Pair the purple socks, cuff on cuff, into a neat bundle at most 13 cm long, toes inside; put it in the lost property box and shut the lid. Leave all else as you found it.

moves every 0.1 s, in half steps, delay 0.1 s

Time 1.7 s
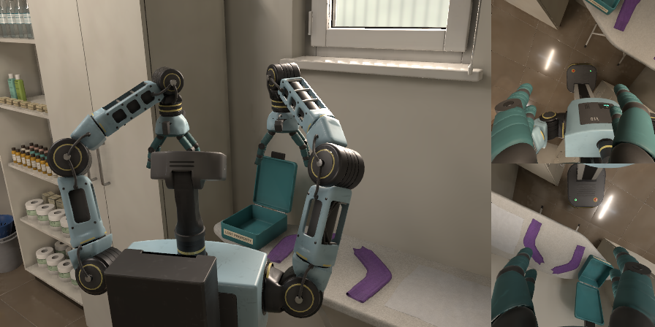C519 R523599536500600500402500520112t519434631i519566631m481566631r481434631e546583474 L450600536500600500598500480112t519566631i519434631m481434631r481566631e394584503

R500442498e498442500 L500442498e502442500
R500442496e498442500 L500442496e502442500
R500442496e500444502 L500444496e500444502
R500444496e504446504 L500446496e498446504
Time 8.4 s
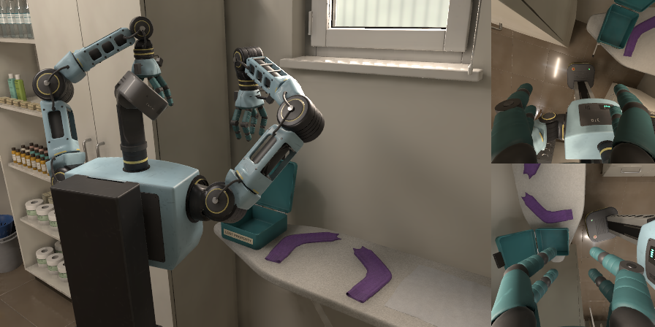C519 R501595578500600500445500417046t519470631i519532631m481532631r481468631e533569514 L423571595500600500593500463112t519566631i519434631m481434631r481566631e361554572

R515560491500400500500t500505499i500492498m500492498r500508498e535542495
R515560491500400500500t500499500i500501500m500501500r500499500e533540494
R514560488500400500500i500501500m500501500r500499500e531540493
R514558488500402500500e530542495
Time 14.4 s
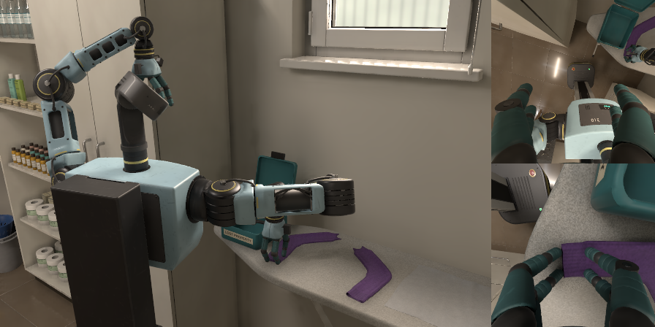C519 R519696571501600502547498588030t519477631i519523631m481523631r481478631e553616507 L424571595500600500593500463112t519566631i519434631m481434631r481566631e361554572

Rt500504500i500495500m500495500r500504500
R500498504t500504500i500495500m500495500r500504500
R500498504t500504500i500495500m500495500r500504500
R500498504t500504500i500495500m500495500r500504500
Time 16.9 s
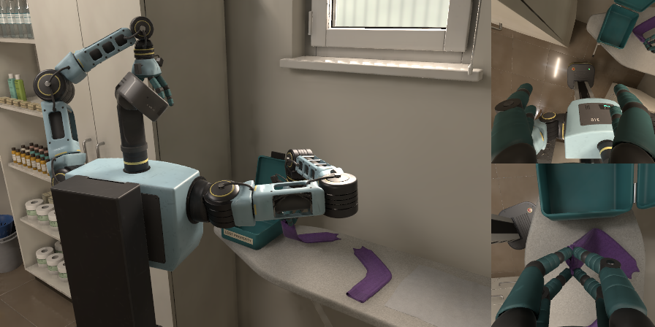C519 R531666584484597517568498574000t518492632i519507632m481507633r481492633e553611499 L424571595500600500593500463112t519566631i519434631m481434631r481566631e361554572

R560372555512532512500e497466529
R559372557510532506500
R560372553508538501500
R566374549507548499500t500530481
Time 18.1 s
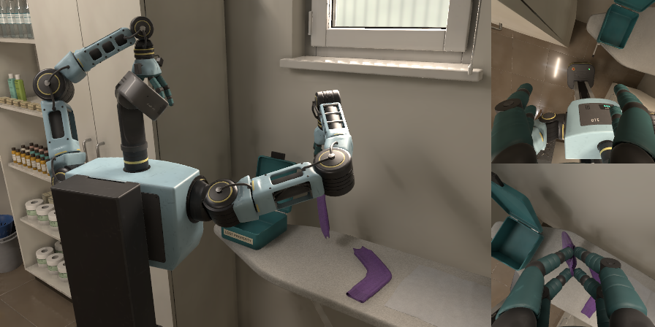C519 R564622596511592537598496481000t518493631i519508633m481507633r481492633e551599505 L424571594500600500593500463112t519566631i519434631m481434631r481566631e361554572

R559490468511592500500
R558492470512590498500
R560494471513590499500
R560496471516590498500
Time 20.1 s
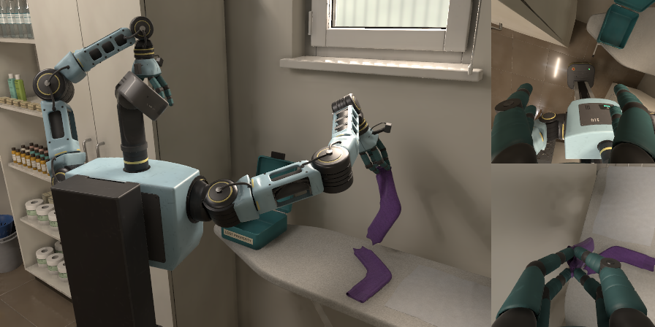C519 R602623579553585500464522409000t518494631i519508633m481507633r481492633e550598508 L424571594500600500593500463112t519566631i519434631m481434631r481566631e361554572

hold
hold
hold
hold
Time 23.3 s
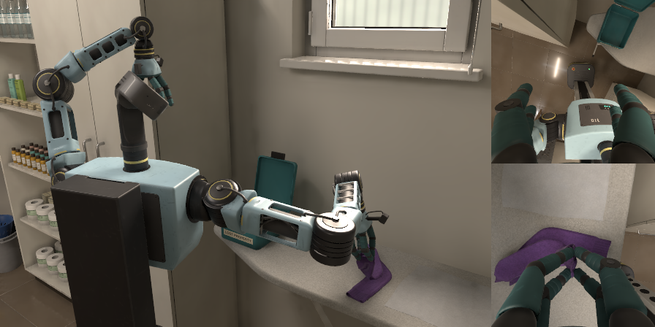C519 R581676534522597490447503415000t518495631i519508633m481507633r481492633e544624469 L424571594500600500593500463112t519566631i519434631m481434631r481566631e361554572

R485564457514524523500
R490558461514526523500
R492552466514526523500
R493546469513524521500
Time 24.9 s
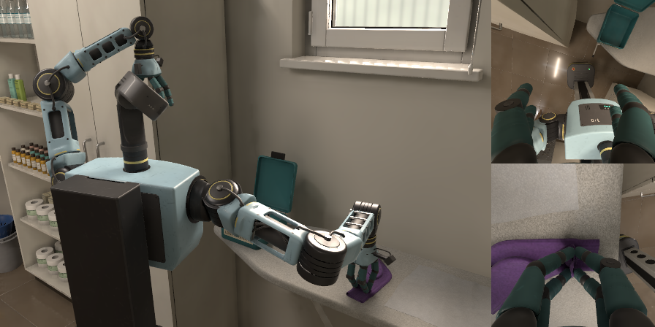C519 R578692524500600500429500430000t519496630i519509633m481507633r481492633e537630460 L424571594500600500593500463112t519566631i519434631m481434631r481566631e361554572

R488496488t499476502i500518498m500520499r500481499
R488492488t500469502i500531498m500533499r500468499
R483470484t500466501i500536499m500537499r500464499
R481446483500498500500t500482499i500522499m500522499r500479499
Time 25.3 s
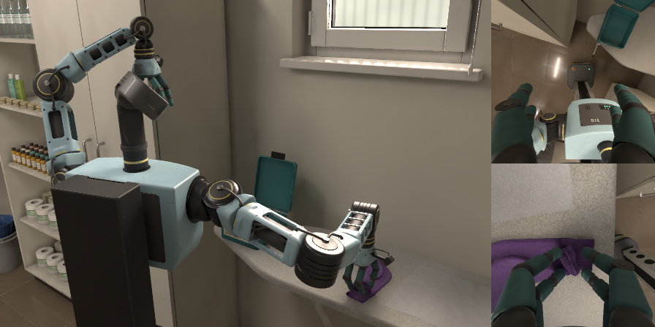C519 R576692523501600500429500430039t519471632i519526632m481527632r481473632e536630458 L424571594500600500593500463112t519566631i519434631m481434631r481566631e361554572

R482420492500492500500t500493499i500508499m500508499r500492499e492502492
R487408510499482502500i500501500e508496508
R504422554499460502500m500499500r500501500e538482539
R522448593499442502500
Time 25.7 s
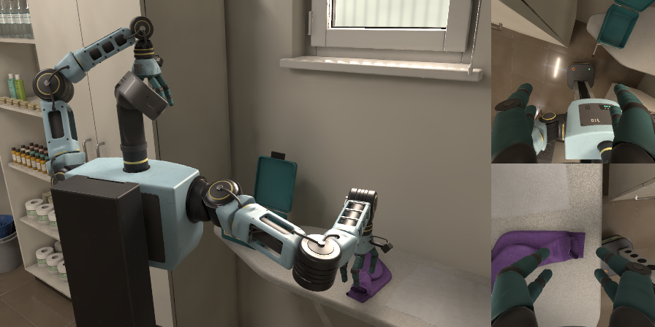C519 R574680522500600500433500426065t519459631i519540631m481541631r481459631e534631456 L424571594500600500593500463112t519566631i519434631m481434631r481566631e361554572

R536474623500428500500
R541488636500422500500
R541494641501420498500
R540498640501422498500
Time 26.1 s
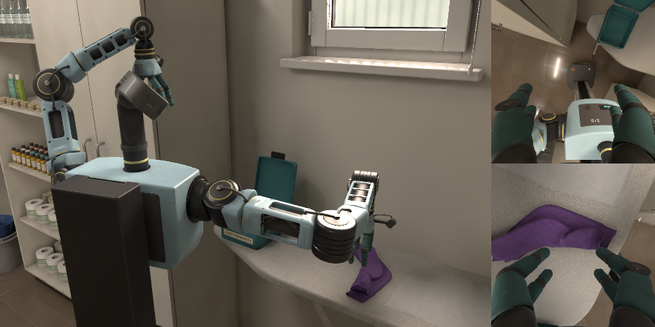C519 R580675541499600499466499406064t519459631i519540631m481540631r481460631e545623470 L424571595500600500593500463112t519566631i519434631m481434631r481566631e361554572

R537508635503430499500
R536522627503440499500
R535536619501452498500
R533546609501462498500e501484639
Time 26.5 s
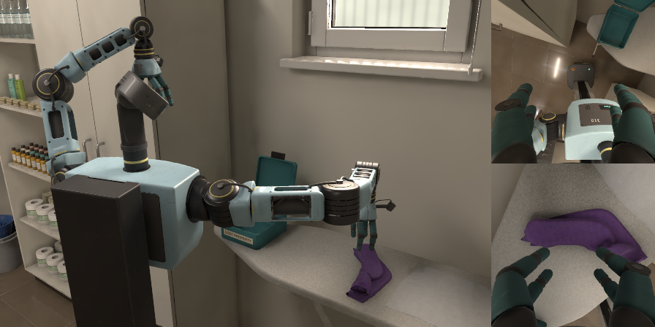C519 R586677562499600499503499400064t519459631i519540631m481540631r481460631e552613492 L424571594500600500593500463112t519566631i519434631m481434631r481566631e361554572

R526548593501472498500e492494624
R521542576502480496500
R512526548
R507514525
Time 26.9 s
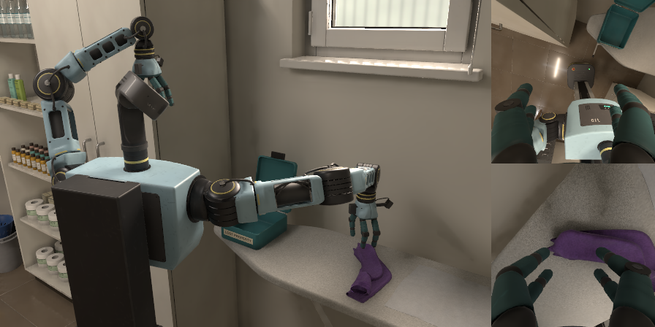C519 R591685577499600498519498402064t519459631i519540631m481540631r481460631e552611513 L424571595500600500593500463112t519566631i519434631m481434631r481566631e361554572

hold
hold
hold
hold
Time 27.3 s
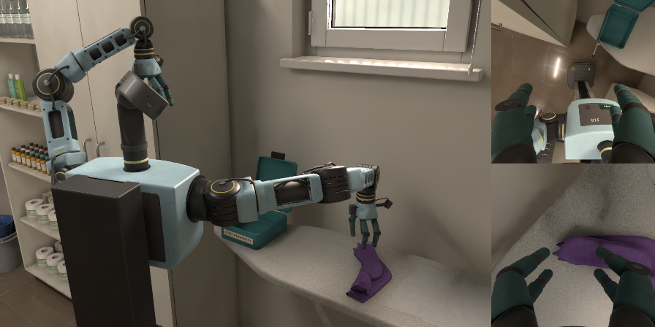C519 R592686579500600499520499402064t519459631i519540631m481540631r481460631e551612517 L424571594500600500593500463112t519566631i519434631m481434631r481566631e361554572

R496512498
R496526498
R496540498
R496542498
R496540498
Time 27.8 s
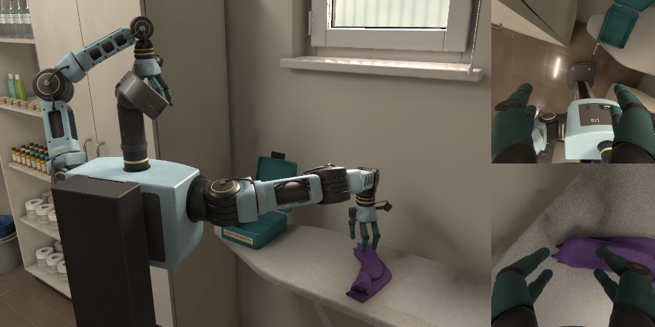C519 R592689579500600499520499402064t519459631i519540631m481540631r481460631e551613517 L424571594500600500593500463112t519566631i519434631m481434631r481566631e361554572

R496534498
R496524498
hold
hold
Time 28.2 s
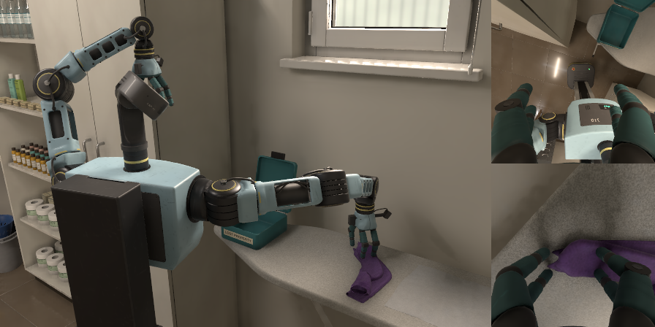C519 R591696579500600499520499402064t519459631i519540631m481540631r481460631e551616519 L424571595500600500593500463112t519566631i519434631m481434631r481566631e361554572

hold
hold
R500500496t500506500i500495500m500495500r500505500
R499498493
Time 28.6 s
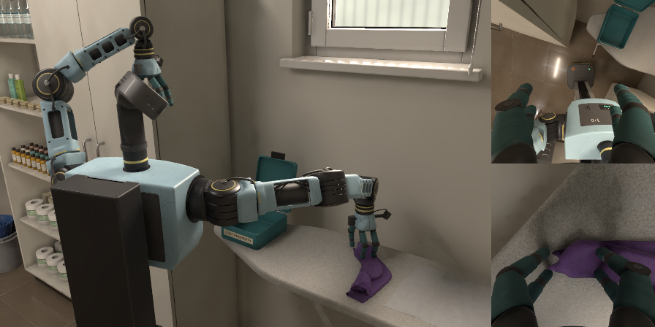C519 R591696579501600498520498402064t519460631i519540631m481540631r481460631e551616519 L424571594500600500593500463112t519566631i519434631m481434631r481566631e361554572

R499498491t500505500i500495500m500495500r500505500
R499498491t500505500i500495500m500495500r500505500
R499498491t500505500i500495500m500495500r500505500
R499498491t500505500i500495500m500495500r500505500
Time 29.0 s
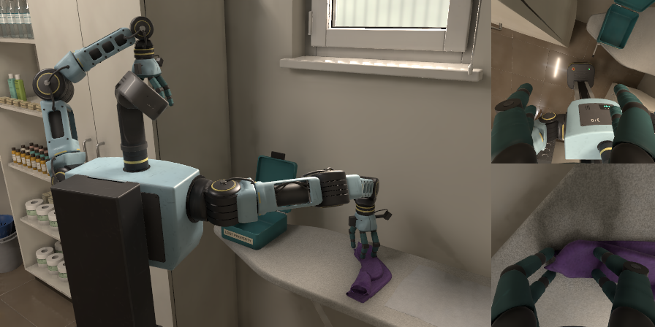C519 R592696578501600498520498402053t519467631i519536631m481536631r481466631e551616518 L424571594500600500593500463112t519566631i519434631m481434631r481566631e361554572

R500500489t500505500i500495500m500495500r500505500
R500500489t500504500i500495500m500495500r500505500
R500500489t500504500i500495500m500495500r500505500
R499498491t500504500i500495500m500495500r500505500
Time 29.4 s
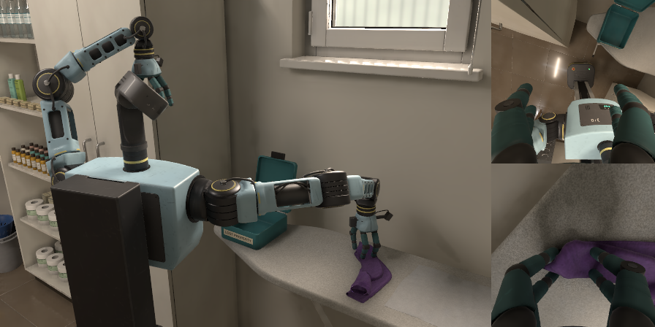C519 R592696576501600498520498402042t519472631i519531631m481531631r481471631e551616517 L424571594500600500593500463112t519566631i519434631m481434631r481566631e361554572

R499498491t500504500i500495500m500495500r500505500
R499498491t500504500i500495500m500496500r500505500
R500498489t500504500i500495500m500496500r500505500
R500498489t500504500i500496500m500496500r500505500
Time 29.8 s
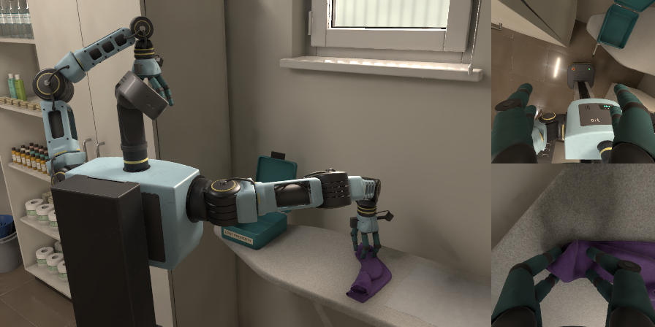C519 R592696575501600498520498402032t519477631i519526631m481526631r481477631e552615516 L424571594500600500593500463112t519566631i519434631m481434631r481566631e361554572

R500498489t500504500i500496500m500496500r500505500
R499498491t500504500i500496500m500496500r500505500
R499498491t500504500i500496500m500496500r500505500
R499498491t500504500i500496500m500496500r500505500
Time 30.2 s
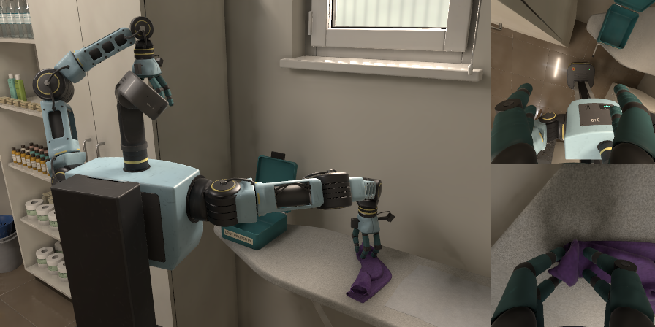C519 R593695574500600499520499402022t519482631i519521631m481521631r481482631e552615514 L424571594500600500593500463112t519566631i519434631m481434631r481566631e361554572

R500498489t500504500i500496500m500496500r500505500
R498498488t500504500i500496500r500505500
Rt500504500i500496500m500497500r500505500
Rt500504501i500502501m500497501r500505500
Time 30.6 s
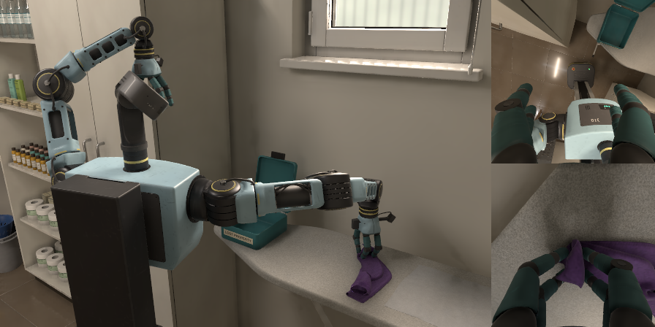C519 R593695572501600499520499402013t519487631i519516631m481517630r481488631e552615513 L424571594500600500593500463112t519566631i519434631m481434631r481566631e361554572

Rt500504501m500502501r500505500
Rt500505500r500505500
Rt500506500r500506500
Rt500506500r500506500
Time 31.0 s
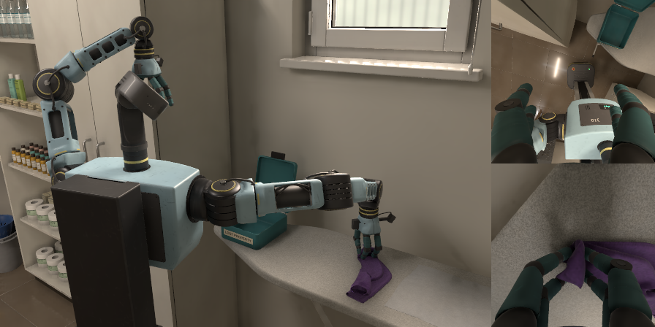C519 R593695572501600499520499402009t519492631i519517631m481517631r481493631e552615512 L424571595500600500593500463112t519566631i519434631m481434631r481566631e361554572

Rt500506500r500506500
Rt500507497i500490497m500490497r500510495
Rt500516490i500473488m500473488r500525484
R498498499t500524482i500461475m500460475r500536470
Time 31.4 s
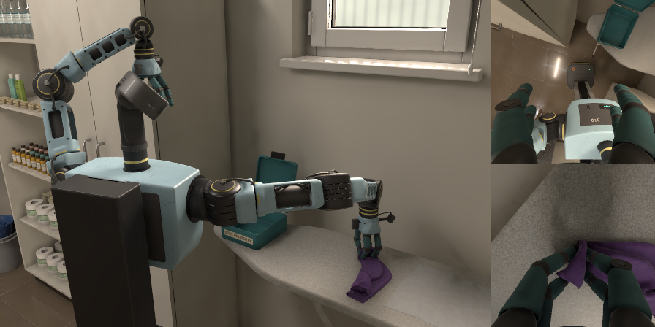C519 R593695572500600499520499402001t519498631i519516631m481517631r481497631e552615512 L424571594500600500593500463112t519566631i519434631m481434631r481566631e361554572

R498496499t500526481i500459472m500458472r500538467
R498492499
R498492499
R498492499
hold
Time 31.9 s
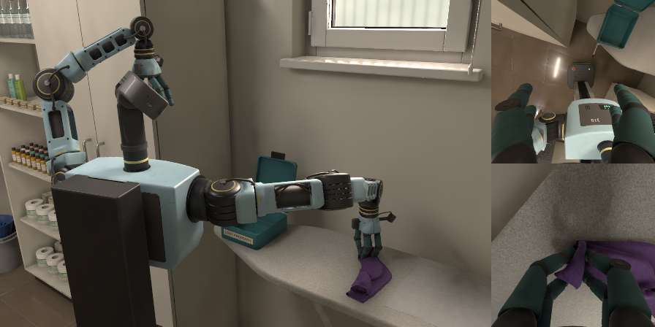C519 R593695572500600499520498402000t519498630i519514630m481515631r481498631e552615512 L424571595500600500593500463112t519566631i519434631m481434631r481566631e361554572

R496494498
R497490497
R498486490500502500500
R501472477502508501500
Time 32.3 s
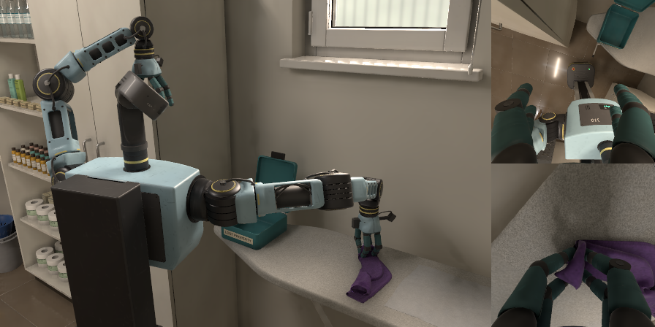C519 R593694572500600499520498402000t519498630i519514630m481515631r481498631e552615512 L424571594500600500593500463112t519566631i519434631m481434631r481566631e361554572

R502458460504516500500
R500444444507528499500
R494436430510540498500
R489444417513552499500
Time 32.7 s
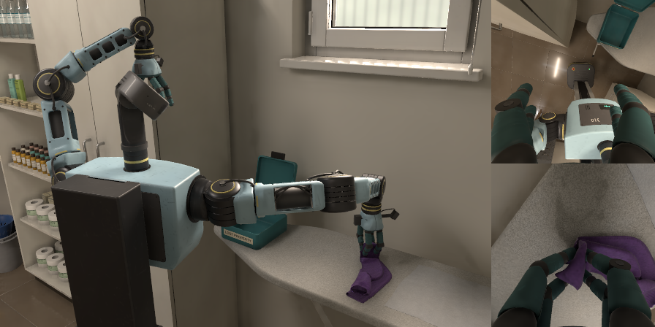C519 R593689567501600500513500401000t518498630i519514630m481515631r481498631e553613504 L424571595500600500593500463112t519566631i519434631m481434631r481566631e361554572

R484462409518560499500
R483492411520560499500
R484520420520552499500
R487538436515540500500
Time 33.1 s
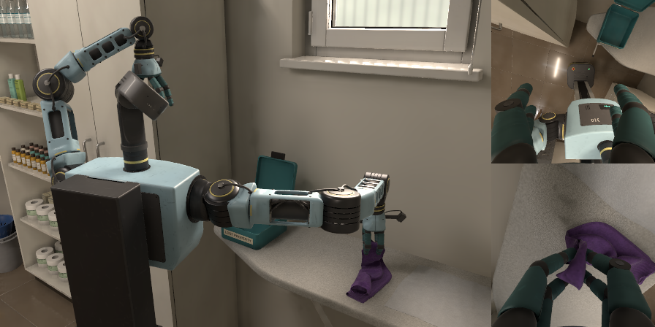C519 R592682554503600509483509402000t518498630i519514630m481515631r481497631e551616484 L424571594500600500593500463112t519566631i519434631m481434631r481566631e361554572

R491544455512526498500
R494534474507516499500e484520470
hold
hold
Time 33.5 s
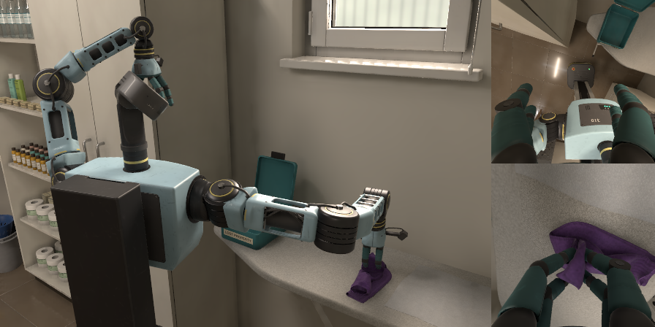C519 R591688546506599515466517408000t518498630i519514630m481514631r481497631e547621473 L424571594500600500593500463112t519566631i519434631m481434631r481566631e361554572

hold
hold
hold
hold
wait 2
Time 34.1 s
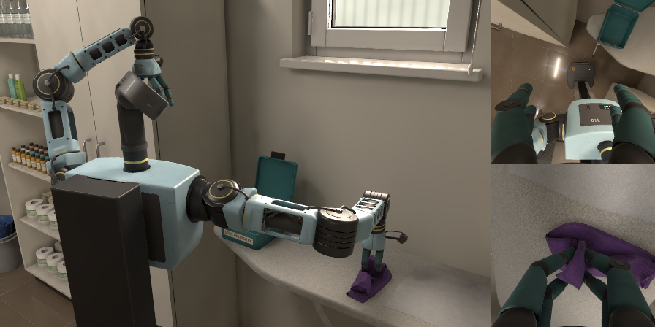C519 R591689545507598516464517408000t518498630i519514630m481514631r481497631e546622472 L424571594500600500593500463112t519566631i519434631m481434631r481566631e361554572

R497498497
R496498494t501520486i500466479m500465478r500533474
R494498489t501499497i500486493m500486493r500508492
R493496486t501477501i500511500m500511500r500479500
R493496486t500475501i500520501m500519501r500471500
R491494481t500471500i500524502m500523501r500469499
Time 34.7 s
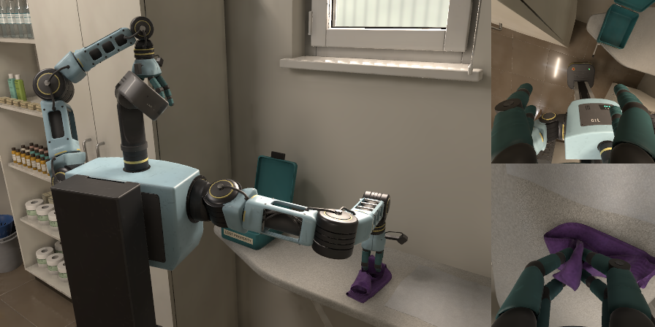C519 R590689544507598516464517408004t519492630i519512629m481514630r481493630e546622471 L424571594500600500593500463112t519566631i519434631m481434631r481566631e361554572

R489492474t500485500i500514501m500514501r500482500
R484488465t500494500m500505500r500494500
R483482458i500501500
R478468450t500501500m500499500
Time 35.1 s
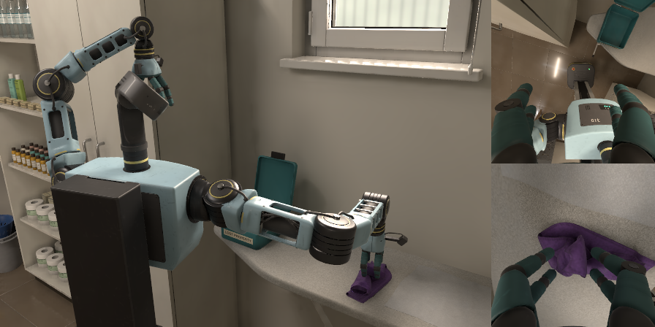C519 R589688540507598516464517408051t519466631i519533631m481534631r481466631e544624468 L424571595500600500593500463112t519566631i519434631m481434631r481566631e361554572

R472454441499502502500
R460440434496516505500e460520451
R448436431490534509500e463518459
R438464435484554513500e467514465
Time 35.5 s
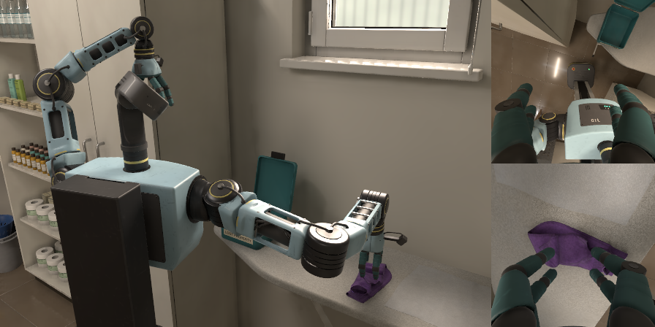C519 R585682532506599516462517409050t519467631i519533631m481533631r481467631e538626460 L424571594500600500593500463112t519566631i519434631m481434631r481566631e361554572

R432500446479566515500e476508475
R441536460479556513500
R455554473484540508500
R472546484
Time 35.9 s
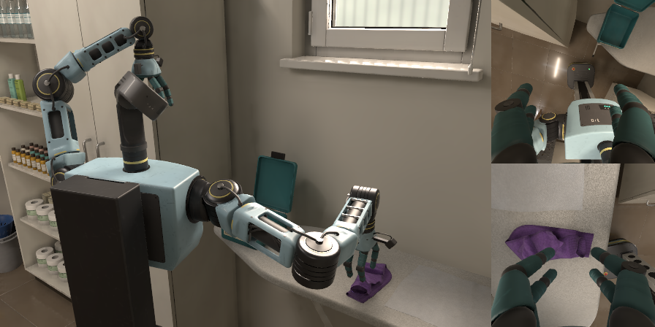C519 R575680522503600505436506423050t519467631i519533631m481533631r481467631e533628455 L424571594500600500593500463112t519566631i519434631m481434631r481566631e361554572

hold
hold
hold
hold
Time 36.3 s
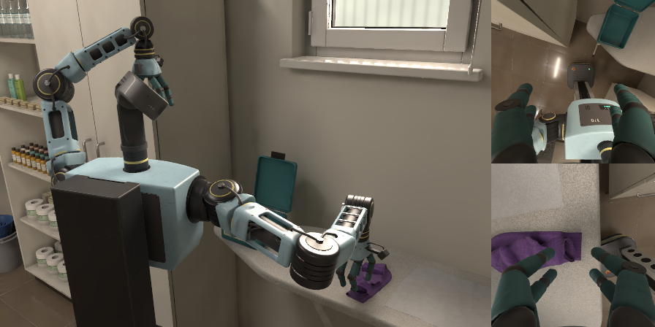C519 R572686520502600501429502429050t519467631i519533631m481533631r481467631e532628454 L424571594500600500593500463112t519566631i519434631m481434631r481566631e361554572

hold
R502512496
R502528494
R503540493
R502544494e501504503
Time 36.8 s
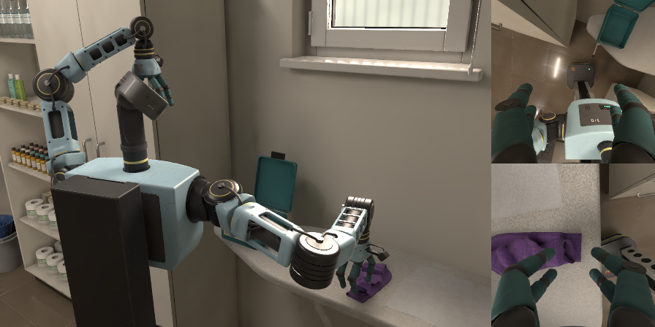C519 R572688520501600501429502429050t519467631i519533631m481533631r481467631e532628454 L424571594500600500593500463112t519566631i519434631m481434631r481566631e361554572

R500542496e499510502
R499536497e501506503
R499522497
hold
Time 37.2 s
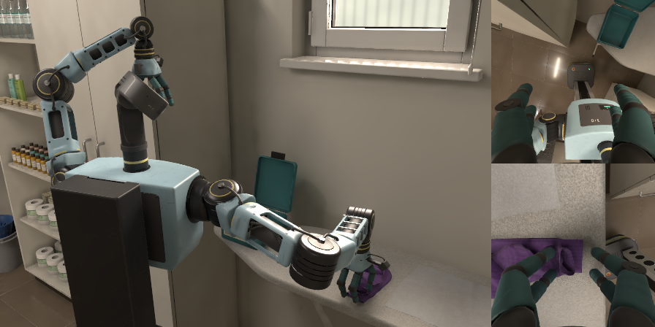C519 R573695520501600501429502429050t519467631i519533631m481533631r481467631e533629454 L424571594500600500593500463112t519566631i519434631m481434631r481566631e361554572

hold
hold
hold
hold
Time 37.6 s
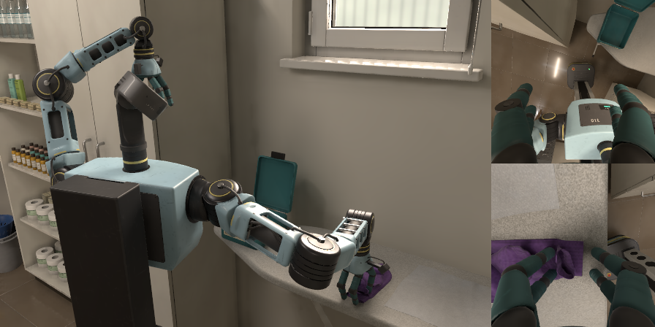C519 R573696520502600501429502429050t519467631i519533631m481533631r481467631e533629454 L424571594500600500593500463112t519566631i519434631m481434631r481566631e361554572

R500500500t500505500i500495500m500495500r500505500
R501498503
R505498504t500505500i500495500m500495500r500505500
R504498506t500505500i500495500m500495500r500505500
R504498506t500505500i500495500m500495500r500505500
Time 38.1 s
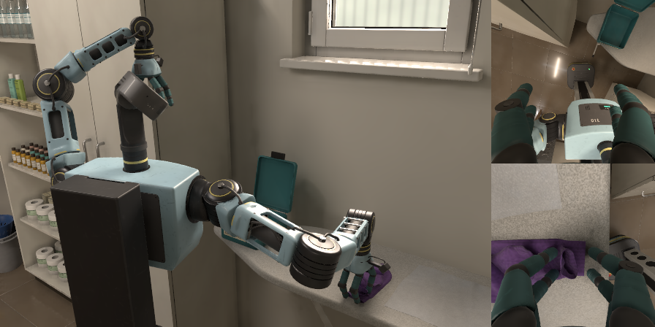C519 R574696520502600501429502429041t519471631i519529631m481529631r481470631e533628455 L424571595500600500593500463112t519566631i519434631m481434631r481566631e361554572

R504498506t500505500i500495500m500494500r500505500
R505498504t500505500i500495500m500494500r500505500
R505498504t500505500i500495500m500494500r500505500
R504498506t500505500i500495500m500494500r500505500
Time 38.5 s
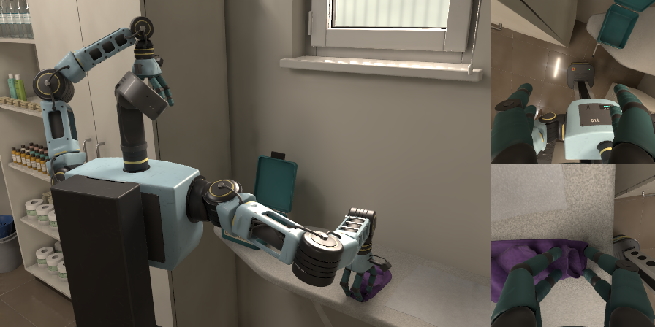C519 R575695521502600501429502429029t519477631i519523631m481522631r481476631e534628456 L424571594500600500593500463112t519566631i519434631m481434631r481566631e361554572

R504498506t500505500i500495500m500494500r500505500
R504498506t500505500i500495500m500494500r500505500
R504498506t500505500i500495500m500494500r500505500
R504498506t500505500i500495500m500494500r500505500
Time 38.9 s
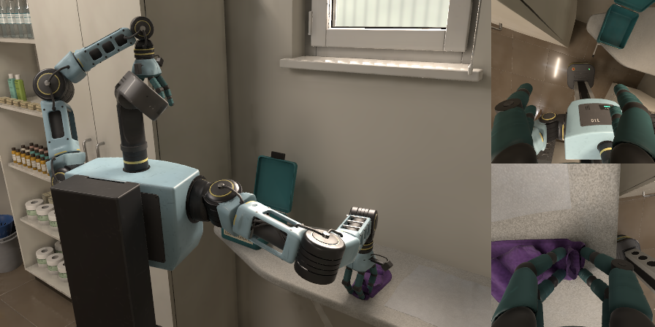C519 R576695522502600501429502429018t519483631i519517631m481516631r481482631e536628457 L424571594500600500593500463112t519566631i519434631m481434631r481566631e361554572

R504498506t500505500i500495500m500494500r500505500
R504498506t500505500i500495500m500494500r500505500
R504498506t500505500i500495500m500494500r500505500
R503498503t500505500i500495500m500494500r500505500
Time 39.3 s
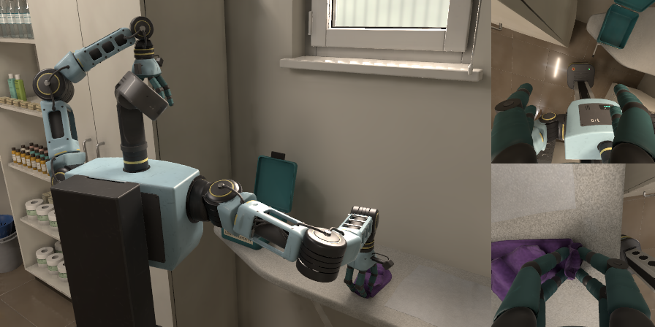C519 R577695523501600501429502429007t519489631i519512631m481509632r481487631e537627458 L424571594500600500593500463112t519566631i519434631m481434631r481566631e361554572

Rt500505500i500495500m500493499r500505500
Rt500506500i500494500m500492499r500506500
Rt500506499i500493499r500507499
Rt500504499i500494499m500496498r500508499
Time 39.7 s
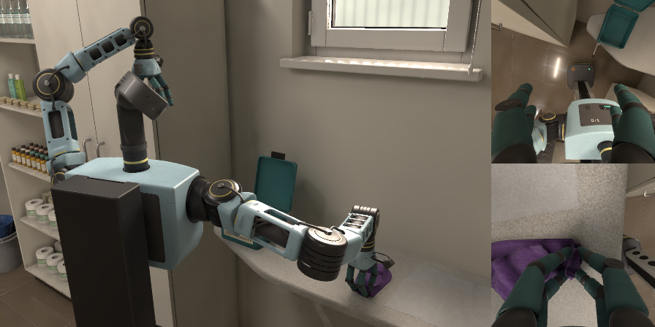C519 R577695524502600501429502429002t519493632i519511633m481508633r481489633e537627459 L424571594500600500593500463112t519566631i519434631m481434631r481566631e361554572

Rt500513493i500480490m500479489r500519491
Rt500524486i500465478m500464476r500534478
R501492503t500531479i500456465m500455463r500543466
R509474510499498502500
R518458520499494502500
R525444530497490503500
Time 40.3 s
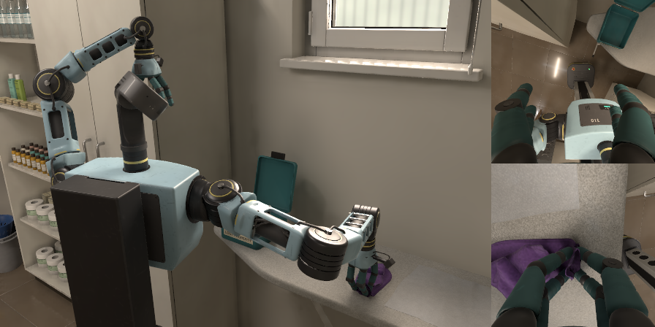C519 R578694524501600501429502429000t519494632i519510633m481507633r481490633e538627459 L424571594500600500593500463112t519566631i519434631m481434631r481566631e361554572

R530436538495486502500
R532430548492480503500
R537432557490472504500
R540438566484466506500
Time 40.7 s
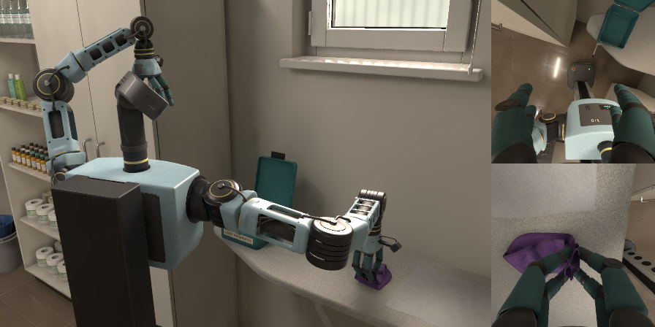C519 R583685530500600498434499425000t519494632i519510633m481507633r481490633e543624466 L424571594500600500593500463112t519566631i519434631m481434631r481566631e361554572

R545456575481462509500
R546480582478460512500
R543506579478462512500
R537528567480468511500e518470644
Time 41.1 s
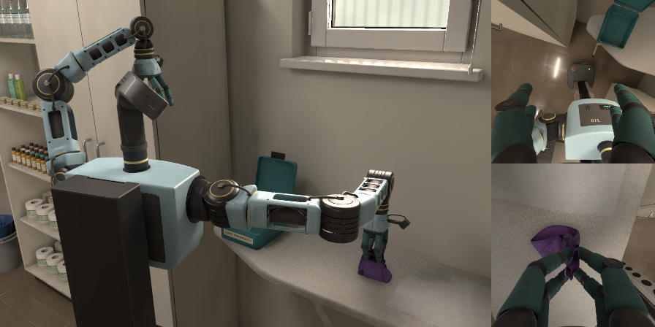C519 R590677541495599488451487414000t519494632i519510633m481507633r481490632e551616483 L424571594500600500593500463112t519566631i519434631m481434631r481566631e361554572

R529540551484476508500e507484624
R522546535490484504500
R515538521493490501500
R508524512
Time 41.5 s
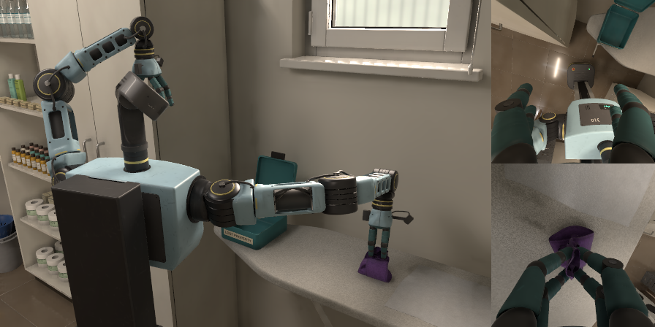C519 R596683550491597477465475409000t519494632i519510633m481507633r481490632e553613504 L424571595500600500593500463112t519566631i519434631m481434631r481566631e361554572

hold
hold
hold
hold
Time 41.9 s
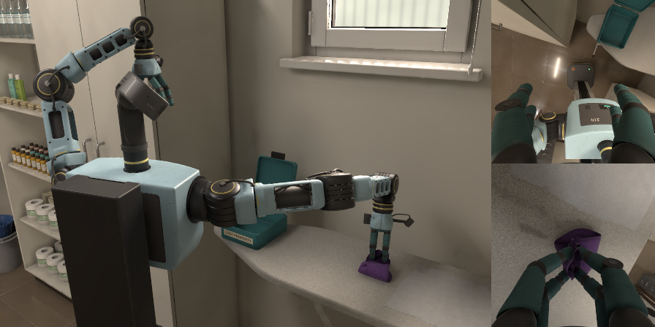C519 R597686552492597475468474409000t519494631i519510633m481507633r481490632e553614509 L424571594500600500593500463112t519566631i519434631m481434631r481566631e361554572

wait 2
R496498498
Rt500529480
R497498501t500520489i500466478m500465476r500533479
R500498506t500485504i500503501m500504501r500496502
R502498512t500451503i500545502m500548502r500454502
R503498514503500499500t500447501i500557498m500560497r500443498
